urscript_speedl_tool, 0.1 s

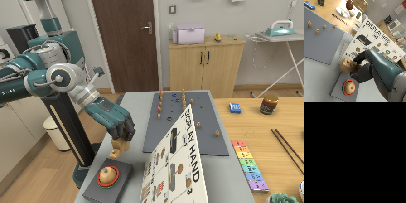R -125 342 341, 1 100 0, 95 -1 -32, 23, tips 15 28 124, 24 66 125, 6 66 125, -10 42 56, -21 41 51. Base. Camera 513, -5 55 83, 100 9 0

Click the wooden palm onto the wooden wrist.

speedl(in_tool([-0.199, -0.107, -0.006, 0.00, 0.00, 0.00]), a=5)
rq_move(233)
set_thumb([0.000, 0.000, 0.000])
set_index([0.000, 0.000, 0.000])
set_middle([0.000, 0.000, 0.000])
set_ring([0.000, 0.000, 0.000])
set_little([0.000, 0.000, 0.000])
set_base([0.000, 0.000, 0.00])
